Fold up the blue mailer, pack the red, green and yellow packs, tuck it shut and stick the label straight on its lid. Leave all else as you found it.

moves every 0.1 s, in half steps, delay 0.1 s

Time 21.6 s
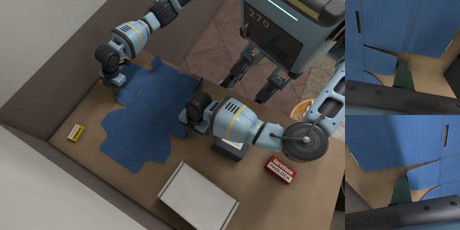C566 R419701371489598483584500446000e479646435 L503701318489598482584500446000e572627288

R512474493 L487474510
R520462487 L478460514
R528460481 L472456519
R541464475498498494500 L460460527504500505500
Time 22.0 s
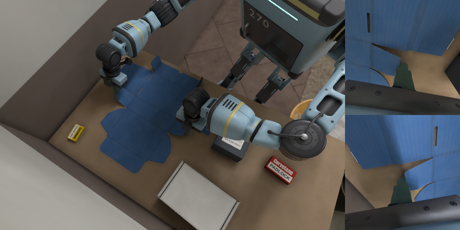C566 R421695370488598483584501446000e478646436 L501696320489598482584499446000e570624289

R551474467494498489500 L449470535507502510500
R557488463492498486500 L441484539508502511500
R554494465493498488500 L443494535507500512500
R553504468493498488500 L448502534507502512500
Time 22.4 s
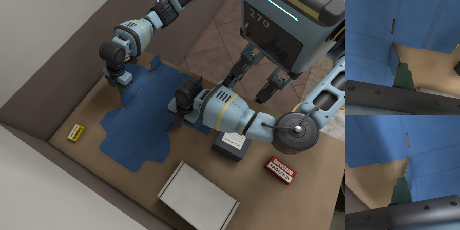C566 R430689363494598479584494447000e479647435 L491689326485598486584505446000e565622293

R550516470494500489500 L453516530507502510500
R540526473494500492500 L459528525506502508500
R535536477494498492500 L466538521504502509500
R524542485494498492500 L476542515504500509500
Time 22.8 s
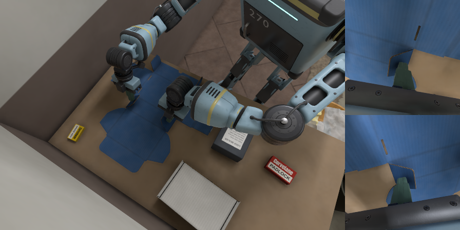C566 R441692357501597475584486448000e483651433 L481692333477597491583514445000e560625300

R516538491496498491500 L486538511505500506500
R508524497 L494524505504500505500
R502502499500500500500 L500502500
R494470505502500503500 L508470494499500498500
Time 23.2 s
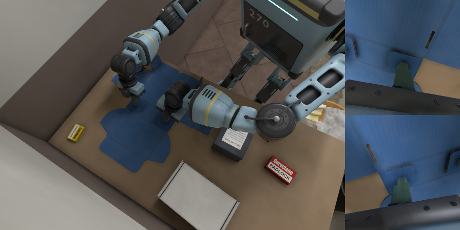C566 R444699355506596472584480449000e485653432 L477699335472596494582520446000e559629303

R483438510504502505500 L516436488495500494500
R469420518506502511500 L527420482493498490500
R462428526508502514500 L539426479492498486500
R446438535512502519500 L552438466488498481500
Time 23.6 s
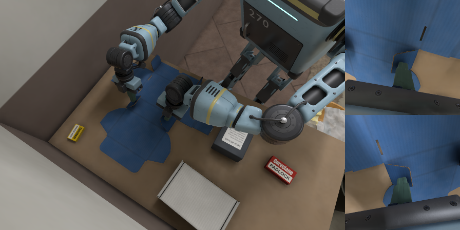C566 R441688357502597474584485448000e482650433 L481688333476597491582516446000e560623299

R440454537513502520500 L560452460486498478500
R459474525510502513500 L541476472491498484500
hold
R498500501501500502500 L502500499
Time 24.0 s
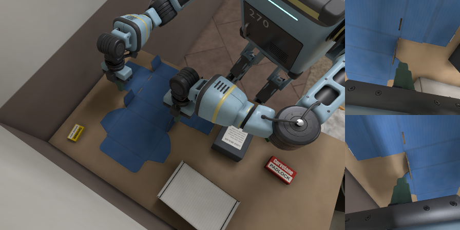C566 R431678363489598482584499446000e477643435 L491678326488598483584501446000e562615293

hold
hold
R484500539500500500540e492498536 L540500517500500500540
R470502580500500500540 L579500533500500500540
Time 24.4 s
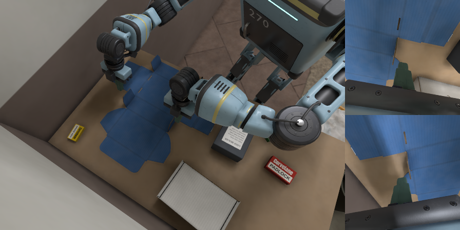C566 R430677364489598482584500446000e477643435 L491678326489598483584500446000e562615294

R467506599499500498540 L597504540500500500540
R476512592498500497540 L594508540501500502540
R483520585497500492540 L588518531502500503540
R491528579497500492537 L581528525504500505535
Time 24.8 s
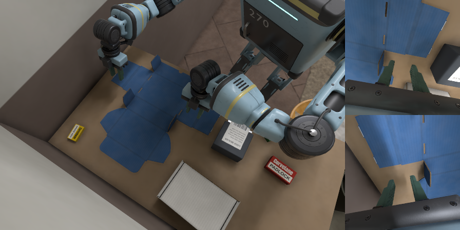C566 R424678382489598482584499446043e476644450 L509678334488598483584501446045e569617287

R497536570495500494500 L570538520505502506500
R498544561495500494500 L560548517506502505500
R498554541 L540558510505500504500
R498560521 L521562504
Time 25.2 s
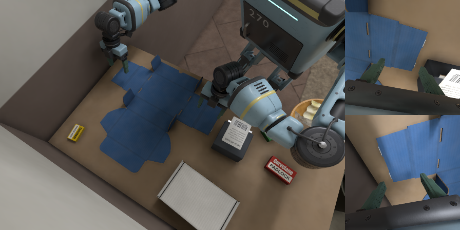C566 R423686397494597478584493447080e479647463 L525685338483598486583507445080e578623282

R498558507 L508558501500500500500
R500548503 L503548500
R500536500 L500538500
R500530500 L503530500
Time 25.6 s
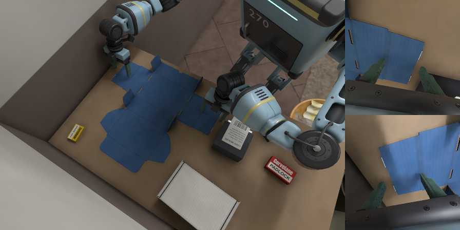C566 R423697400495597478584492447080e481651464 L528697339482598487584508446080e580629283

R500518500 L500516500
L500516500
hold
hold
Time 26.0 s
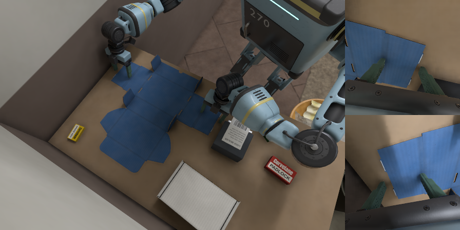C566 R423700400493597478584494447080e482652464 L528700339483598486584507446079e580630284

R516512491 L492514509
R528510484 L482512516
R528510484498498494500 L482512516
L484510515
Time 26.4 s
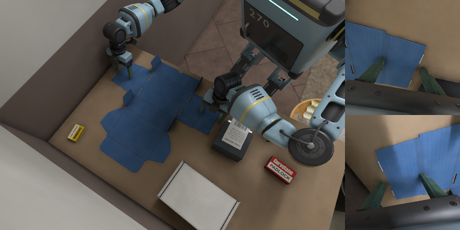C566 R425700399492598479584495446082e482652465 L527700339485598484584504446083e578631285

R507506492 L487506512
R505502494 L488502511
R506496495 L490496510
R506488495 L492488506
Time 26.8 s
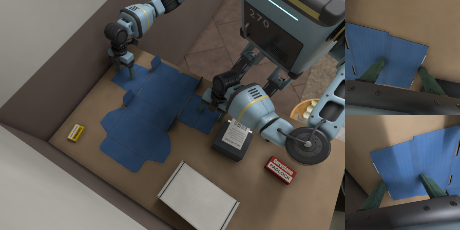C566 R426700398493598479584494447081e483653464 L526700340485598485584504445081e577631286

R506478495 L494478505
R506474495 L495472504
R494484502 L506482495
R480500510 L519498488
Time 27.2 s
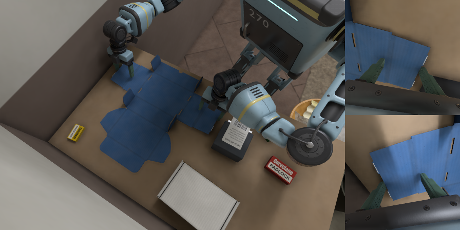C566 R426696398494598479584494447081e482652465 L526697341483598487584507446081e577629285

R475516504 L520516490
R484526492 L512528499
R502524483 L493524510
R518512481 L478512517
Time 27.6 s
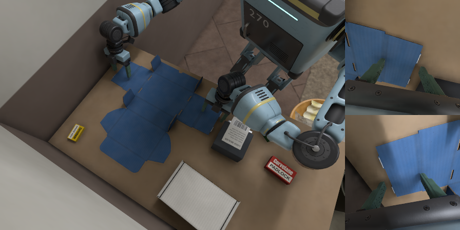C566 R423699398495597478585492447080e481651462 L529699339482598487584508446080e581631283

R519506486 L478508517
R509504496 L484506509
R503496498 L488496507
R506484498 L488484507
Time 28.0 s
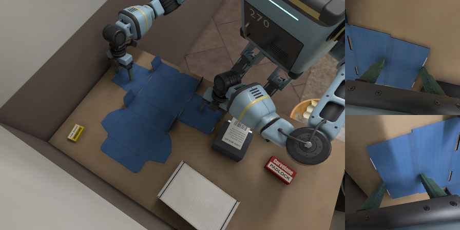C566 R425700396494597478584493447081e482652462 L527700341484598486584505446082e578631286

R510468493 L486468508
R517458490 L484454512
R524450485498500494500 L478444514503502508500
R528444481496498491500 L472440519504502509500
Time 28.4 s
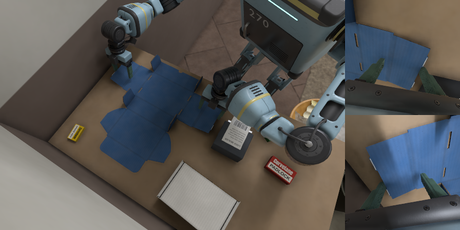C566 R426694395494598479584494447082e481651462 L525694342484598486584506446082e576629286

R533442478494498489500 L466440521507502510500
R535446477493498490500 L462442523507502510500
R541448475494498492500 L459444525506502508500
R544450472496498491500 L458448527504500509500
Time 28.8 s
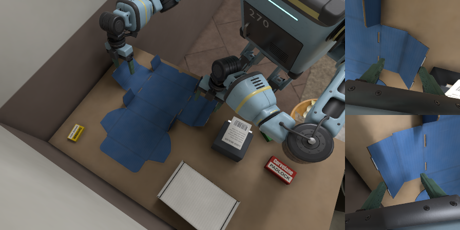C566 R432682392499597476584488447081e479649461 L520682346479597490583512445080e573623286

R547456470494500489500 L453454530506502511500
R551464467493500488500e494490495 L449464533507502510500
R552472466493498488500e490484500 L448470534507502510500
R554472465493498488500e488484501 L445470536508502511500
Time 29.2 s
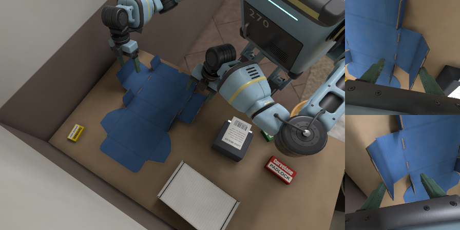C566 R442672385505596472583481448081e479648459 L510673352473596494581519445080e567620290

R557478465492498486500e493490498 L442478536508502514500
R558484464491498484500e501502492 L442484536509502516500
R560490460490498483500 L440490537512502516500
R560498460488498481500 L441496539513502518500
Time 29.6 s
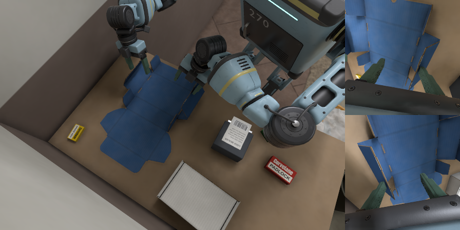C566 R454667378515593467582470451081e477646458 L498667360464593500578530446080e561619296

R560502460488496481500 L440502540512502519500
R551506467491496484500 L448506534510502517500
R503504498498500497500 L495504504504500505500
R456496528504502509500 L543496471496498491500
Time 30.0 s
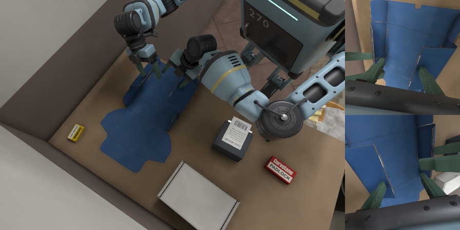C566 R466667370527588461578457455080e480650454 L486667368453588508573544448080e557622301

R431494544509502516500 L568492454489498486500
R427498547510502517500 L573498453487498482500
R427506547512502519500 L574506452487498480500
R427508547513502520500 L573510453487498480500
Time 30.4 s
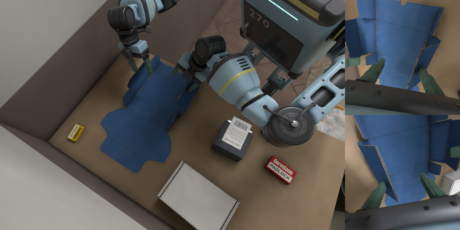C566 R454666377518592465581466452080e477646458 L497666360461592502577534446080e562619295

R427504547514504522500 L574506452486498478500
R432496543512504523500 L569496456486496478500
R458494527508502514500 L544494472489498486500
L517498490
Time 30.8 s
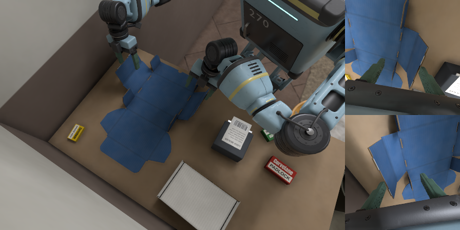C566 R439667387502597474584484448080e475641462 L512667350475596492582517445080e567616289

R498500501
hold
R502500499500498500530 L500500500500496500510
R514498495501484502500 L500498507500484500500
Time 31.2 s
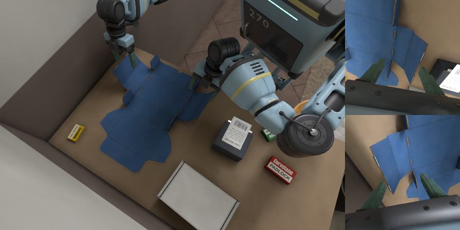C566 R437666388501597475584486448080e474640463 L514667349477597490582514445080e567616289

R523496490502470503500 L498496514500472500500
R529496488502464503500 L496496518502466499500
R530496490502464503500 L498496517502464499500
R528496491502464503500 L500496517501464502500
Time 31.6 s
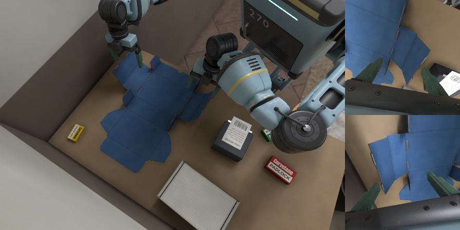C566 R441666387503597477592488464110e474640462 L514666351480597487591514461090e564616292

R527496490502462503500e493486500 L499496518501462502500e477488522
R527500490501462502500e490478503 L497496520501462502500e476474521
R526502491501464502500e493484500 L499498518501464502500e478480521
R526506491500464503500 L500502520502464503500e482484519
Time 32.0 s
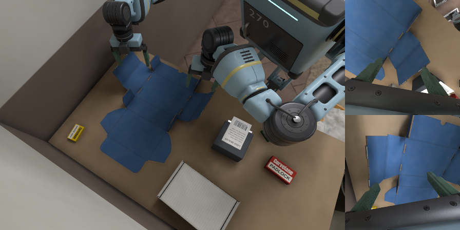C566 R447665385507598480599491490110e473637461 L514665355483597482598514487090e559614297

R524510489501464504500 L501504522502464503500e481484522
R523514488501464504500 L501506522502466503500e483492520
R522520486500464503500 L502508523504466505500
R520526487501464502500 L504512525505464506500
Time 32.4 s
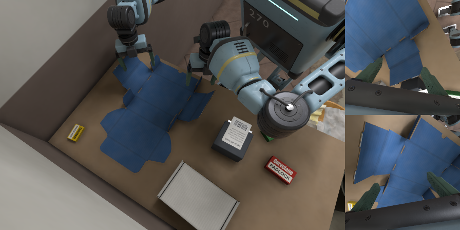C566 R452667382509598482598494517110e472637460 L514666360486597480598517514090e555611301

R519526488500462503500 L502510526503464508500e487502520
R518530487500462503500 L502512526503466508500e486488521
R518530487498464504500 L504514525504466509500e487494520
R519532486500464503500 L505516526506464508500
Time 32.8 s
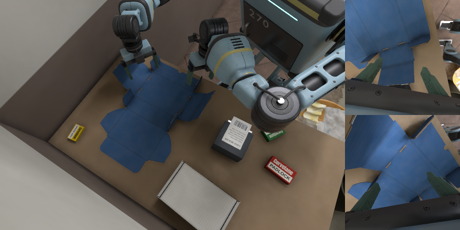C566 R456673380512598485590495544110e473639458 L515668365487597479590521539090e552612306

R519532488500464503500 L505516526505464506500
R518530487498464504500 L502514526503466508500
R518532487498464504500 L503514528504466509500
R518538487500464503500 L505518526504466509500
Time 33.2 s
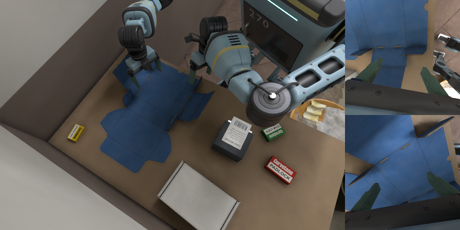C566 R460680377513598488575498566110e474641455 L515671371487597479575524562090e550615310

R518546487500464503500 L504522525504466509500e491508522
R516562488498472501500 L503540520505470506500e490502520
R514572492498482501500 L500556513504478505500e496516515
R509566496 L498570504501488502500
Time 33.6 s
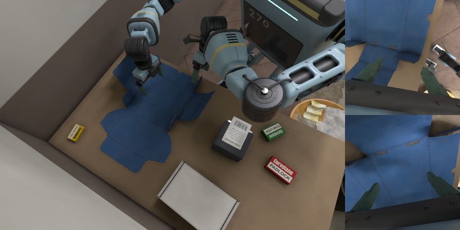C566 R464690374515598490556500583110e476644453 L516677376486597478556526579090e548617315

R502548496 L497568500
R502540499500500500500 L499544498
R500532500 L499514498
R500536500 L499502498
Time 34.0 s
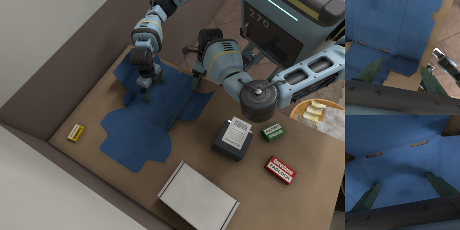C566 R465700373515598491553500585110e478648452 L516690377487597478551526582090e549624317

hold
L496502498500500500500
hold
L495500496
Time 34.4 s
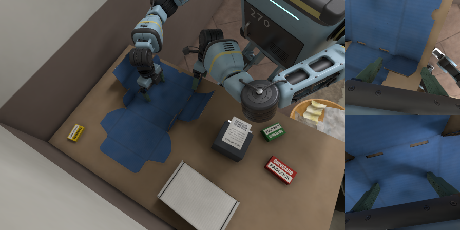C566 R465700373514599491553500585110e478648451 L516690377486597478551526582090e549624317

L492498489
L488498481
L486492481
L485482484
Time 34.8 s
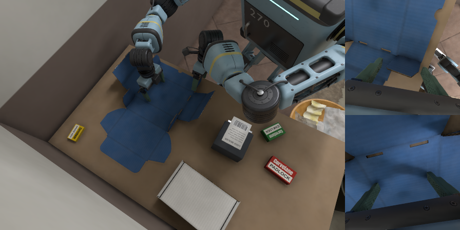C566 R465700373514599492553500585110e478648451 L516690375486597478551526582090e549624315

L483474478
L479470468
L473470460
L469478455
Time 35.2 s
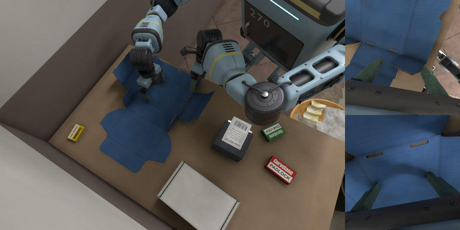C566 R465700373514599491553500585110e478648451 L513685372487597479552525582091e550620312

L466486451
L465494449
L464504445
L464516445
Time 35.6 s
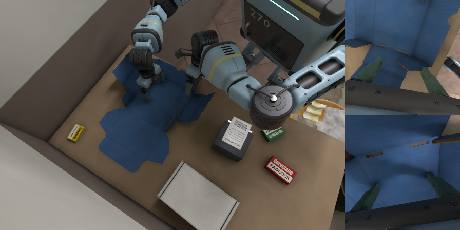C566 R465700373514599491554500584110e478648451 L508680364487597480552523582091e552617307

L464528445
L469538451
L481538467
hold
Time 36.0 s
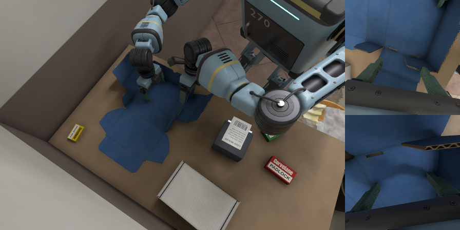C566 R465700373514599491554500584110e478648451 L502679355487597481552523582088e554615304

hold
hold
R504492502500498497500
R506448501502500496500
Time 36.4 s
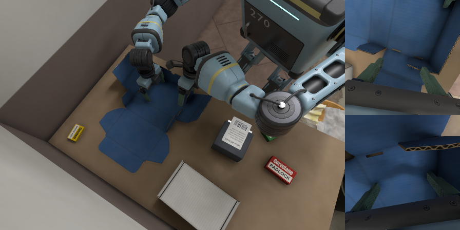C566 R465700373514599492554499584110e478648451 L501680353487597481551523583087e554616303

R502406499500502497500
R504394505502502499500 L505528504
R519424528
R529464546
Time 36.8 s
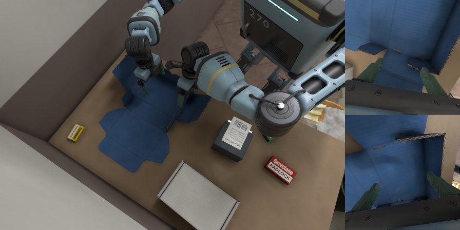C566 R467682374516599493555497584110e475643451 L500680353487597480551524582087e554616303

R520524537
R505568514
R499586498
R495582494
